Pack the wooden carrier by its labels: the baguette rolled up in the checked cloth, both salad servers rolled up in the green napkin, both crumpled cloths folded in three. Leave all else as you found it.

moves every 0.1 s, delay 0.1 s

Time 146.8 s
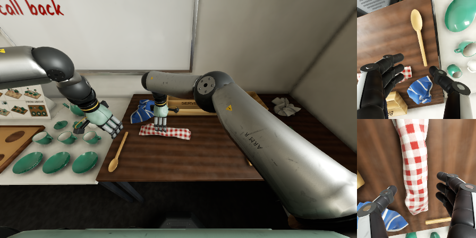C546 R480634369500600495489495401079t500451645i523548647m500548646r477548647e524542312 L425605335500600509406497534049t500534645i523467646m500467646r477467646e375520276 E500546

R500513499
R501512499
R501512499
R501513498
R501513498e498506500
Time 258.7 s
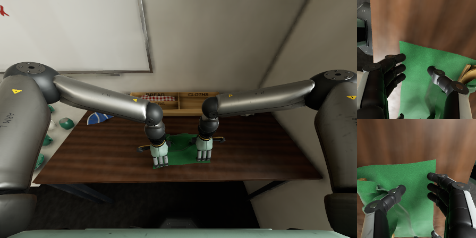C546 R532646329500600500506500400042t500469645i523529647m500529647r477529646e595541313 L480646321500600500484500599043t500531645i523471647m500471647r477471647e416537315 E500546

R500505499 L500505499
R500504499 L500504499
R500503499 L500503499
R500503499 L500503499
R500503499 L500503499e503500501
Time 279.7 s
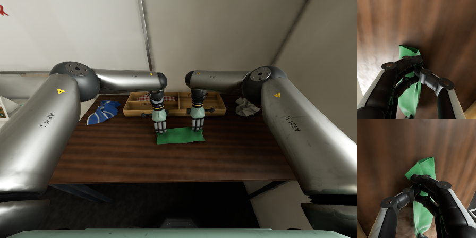C546 R529639366503597476509476403000t500498643i523499644m500514648r477500644e558542320 L477639361503597477490524597000t500504642i523501643m500488647r477500643e436539319 E500546

Lr500501500
R501500498 Lt500491495m500513495
Li500501500
hold
R500500498
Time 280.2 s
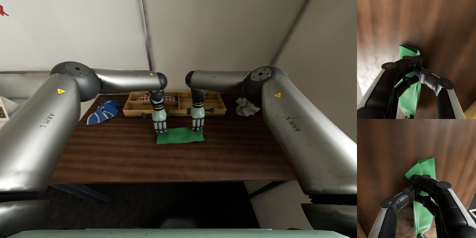C546 R529639366503597476509476403000t500498643i523499644m500514648r477500644e559542320 L477639361503597477490524597000t500503642i523501643m500488648r477500644e436539319 E500546

hold
Lm500514495r500502499
L500499499
R500500501 L500500502
R500501505501500501500 L500501506t500490495r500501500
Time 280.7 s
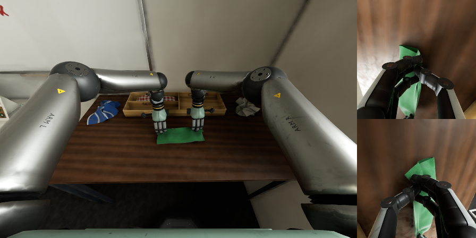C546 R529639366503597476509476403000t500498643i523499644m500514648r477500644e558542320 L477639362503597477490524597000t500503642i523502643m500488648r477501643e436539319 E500546

R500502507502500501500 L499503508
R500503507502500500500 L499503507
R500503506502500500500 L499503506
R500503504502500500500 L499504505
R500504503 L499505504
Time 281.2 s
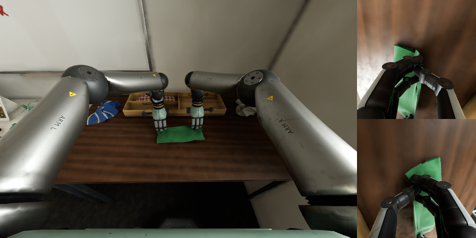C546 R529641371502598479509479403000t500498643i523499644m500514648r477500644e555544320 L477641366503597477490524597000t500503642i523502643m500488648r477501644e441541320 E500546

R500506503 L499505503
R500506502 L499506503
R501506501 L499507502
R501504499 L499504500
hold
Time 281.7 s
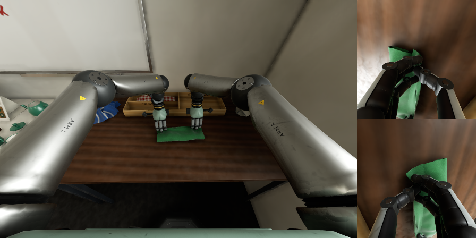C546 R529644373502598479509479403000t500498643i523499644m500514648r477500644e552547320 L477645368503597476491524597000t500503642i523502643m500488648r477501644e444544320 E500546

L500499498500500500500
L500499498
hold
hold
hold
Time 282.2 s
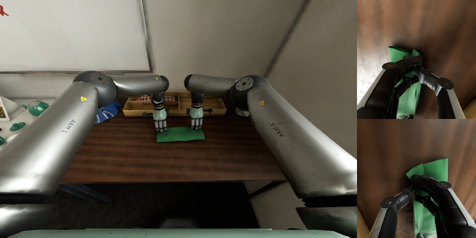C546 R529645373502598479509479403000t500498643i523499644m500514648r477500644e552548320 L476645368503597476491524597000t500503642i523502643m500488648r477501644e445545320 E500546

hold
R501499497 L499499498
hold
hold
hold
hold
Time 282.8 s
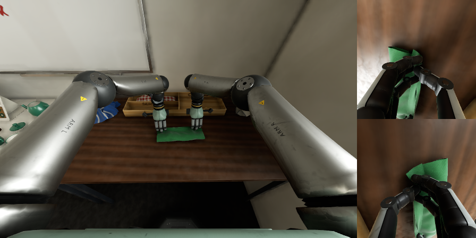C546 R529645373502598479509479403000t500498643i523499644m500514648r477500644e552547320 L476645368503597476491524597000t500503642i523502643m500488648r477501644e445545320 E500546

hold
hold
hold
hold
hold
hold
